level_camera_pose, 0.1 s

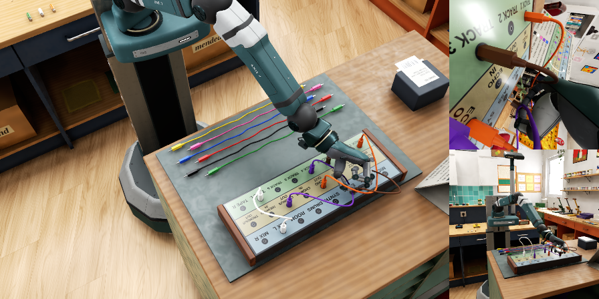R 260 1050 599, 11 52 -84, 99 0 13, 1, tips 17 34 107, 19 56 109, 6 45 62. Base. Camera 1147, -6 81 58, 100 7 0
R565763400511552416599500513001t500500500i500500500m500500500 B500500500

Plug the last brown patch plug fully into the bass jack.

R565764400511552415599500513000t501505498i501494497m500499500
